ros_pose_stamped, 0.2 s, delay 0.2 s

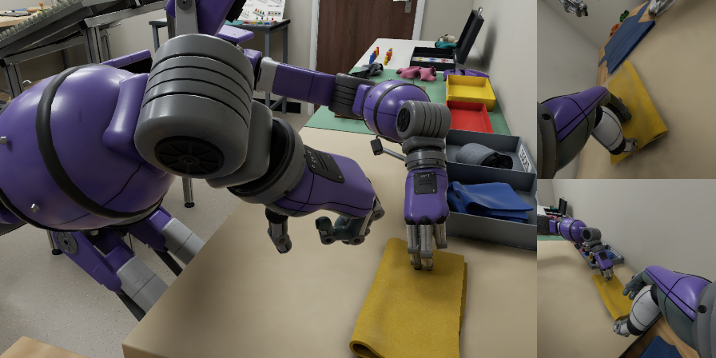R 465 -408 203, -13 33 -94, 81 58 9, 51, tips 15 14 124, 24 80 125, 6 80 125, -10 41 66. L 587 -134 22, 23 -3 -97, -3 100 -4, 37, tips 15 -21 124, 23 -72 125, 7 -73 126, -10 -40 66. Base. Camera 544 -778 455, -30 84 -45, 94 33 0
right_pose: {position: {x: 0.4645, y: -0.4076, z: 0.2035}, orientation: {x: -0.444, y: -0.878, z: -0.119, w: 0.135}}
right_gripper: {position: 0.0509}
right_thumb: {thumb_x: 0.0153, thumb_y: 0.0138, thumb_z: 0.1244}
right_index: {index_x: 0.0237, index_y: 0.0798, index_z: 0.1251}
right_middle: {middle_x: 0.0065, middle_y: 0.0797, middle_z: 0.1249}
right_ring: {ring_x: -0.0098, ring_y: 0.0405, ring_z: 0.0659}
left_pose: {position: {x: 0.5871, y: -0.1344, z: 0.0222}, orientation: {x: -0.017, y: 0.993, z: -0.016, w: 0.113}}
left_gripper: {position: 0.0367}
left_thumb: {thumb_x: 0.0152, thumb_y: -0.0210, thumb_z: 0.1239}
left_index: {index_x: 0.0235, index_y: -0.0724, index_z: 0.1255}
left_middle: {middle_x: 0.0065, middle_y: -0.0731, middle_z: 0.1255}
left_ring: {ring_x: -0.0104, ring_y: -0.0403, ring_z: 0.0663}
base: {forward: 0.0000, left: 0.0000, turn_left: 0.000}

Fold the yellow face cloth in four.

right_pose: {position: {x: 0.4644, y: -0.4075, z: 0.2036}, orientation: {x: -0.448, y: -0.876, z: -0.119, w: 0.135}}
right_gripper: {position: 0.0510}
right_thumb: {thumb_x: 0.0154, thumb_y: 0.0139, thumb_z: 0.1244}
right_index: {index_x: 0.0237, index_y: 0.0797, index_z: 0.1251}
right_middle: {middle_x: 0.0061, middle_y: 0.0799, middle_z: 0.1255}
right_ring: {ring_x: -0.0098, ring_y: 0.0402, ring_z: 0.0655}
left_pose: {position: {x: 0.5868, y: -0.1348, z: 0.0159}, orientation: {x: -0.017, y: 0.993, z: -0.016, w: 0.113}}
left_gripper: {position: 0.0371}
left_thumb: {thumb_x: 0.0151, thumb_y: -0.0210, thumb_z: 0.1249}
left_index: {index_x: 0.0235, index_y: -0.0725, index_z: 0.1255}
left_middle: {middle_x: 0.0065, middle_y: -0.0729, middle_z: 0.1258}
left_ring: {ring_x: -0.0098, ring_y: -0.0399, ring_z: 0.0656}
